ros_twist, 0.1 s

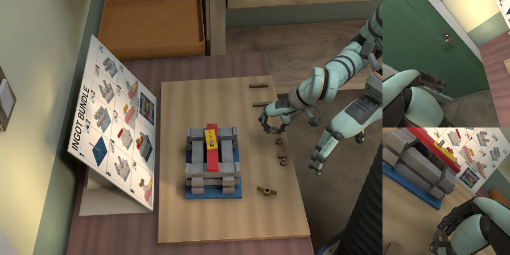R 312 -341 81, 1 -1 -100, 65 -76 1, 19, tips 13 22 105, 18 53 106, 3 55 105. L 468 -35 403, 0 0 -100, -100 0 0, 81, tips 13 10 103, 18 -89 104, 3 -90 105. Base. Camera 885 228 962, -33 -59 -74, -84 54 -5

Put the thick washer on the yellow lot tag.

right_twist: {linear: {x: 0.195, y: -0.020, z: 0.109}, angular: {x: 0.00, y: 0.02, z: 0.28}}
right_gripper: {position: 0.004}
right_thumb: {thumb_x: 0.000, thumb_y: 0.000, thumb_z: 0.000}
right_index: {index_x: 0.000, index_y: 0.000, index_z: 0.000}
right_middle: {middle_x: 0.000, middle_y: 0.000, middle_z: 0.000}
left_twist: {linear: {x: 0.006, y: 0.000, z: -0.004}, angular: {x: 0.00, y: 0.00, z: 0.00}}
left_gripper: {position: 0.081}
left_thumb: {thumb_x: 0.000, thumb_y: 0.000, thumb_z: 0.000}
left_index: {index_x: 0.000, index_y: 0.000, index_z: 0.000}
left_middle: {middle_x: 0.000, middle_y: 0.000, middle_z: 0.000}
cmd_vel: {linear: {x: 0.000, y: 0.000}, angular: {z: 0.00}}
